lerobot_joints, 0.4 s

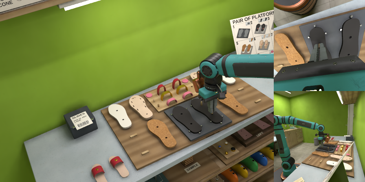R joints 0 -9 116 0 72 20, 554 3 885, 0 0 -100, 35 94 0, 6. Camera 15 870 1746, 62 -53 -58, -71 -69 -13
{"j1.pos": -0.2, "j2.pos": -8.7, "j3.pos": 116.4, "j4.pos": 0.2, "j5.pos": 72.1, "j6.pos": 20.4, "grip.pos": 6}

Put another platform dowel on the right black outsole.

{"j1.pos": -0.5, "j2.pos": -8.3, "j3.pos": 117.2, "j4.pos": -0.3, "j5.pos": 71.3, "j6.pos": 20.8, "grip.pos": 0}
